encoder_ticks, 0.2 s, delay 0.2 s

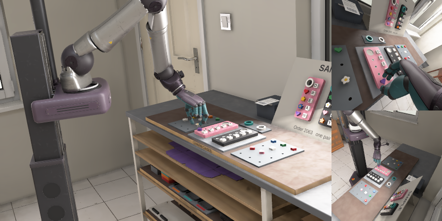R joints 22 58 42 122 61 -58 -39, 478 38 79, 0 0 -100, 84 -54 0, 21, tips 14 29 124, 24 65 125, 6 65 126, -10 40 66, -21 39 60. Torso joints 831. Base. Camera 145 -1604 639, 12 95 -29, 98 -16 -10
2297,2704,2521,3435,2742,1385,1607,21,14,29,124,24,65,125,6,65,126,-10,40,66,-21,39,60,831,0,0,2048

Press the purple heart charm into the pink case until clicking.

2284,2734,2517,3426,2726,1368,1623,22,15,29,124,24,65,125,6,65,126,-10,40,66,-21,39,59,831,0,0,2048
